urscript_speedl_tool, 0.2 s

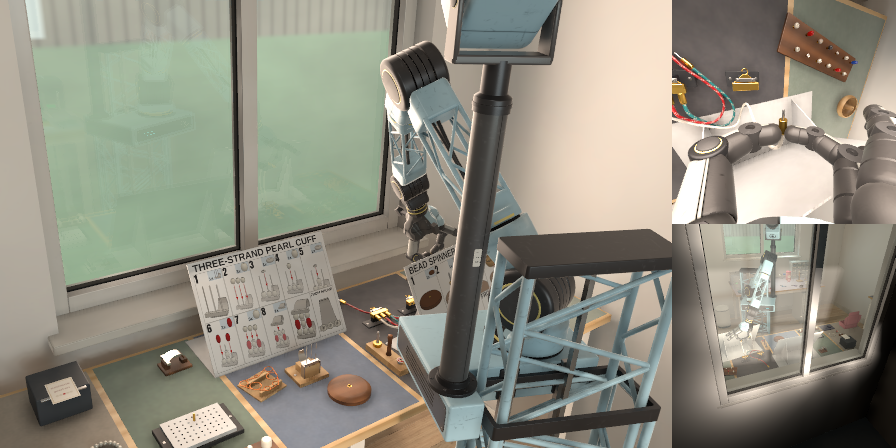R 322 850 1728, 34 91 25, 74 -42 52, 3, tips 0 -16 158, 30 108 169, 0 11 160, -30 115 165. Camera 1054, 2 40 92, 100 -4 0

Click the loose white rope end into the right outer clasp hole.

speedl(in_tool([-0.046, -0.110, 0.234, -0.18, -0.01, -0.02]), a=5)
rq_move(255)
set_thumb([0.000, 0.005, -0.005])
set_index([0.000, -0.007, 0.005])
set_middle([0.000, -0.005, -0.002])
set_ring([0.000, -0.005, 0.004])
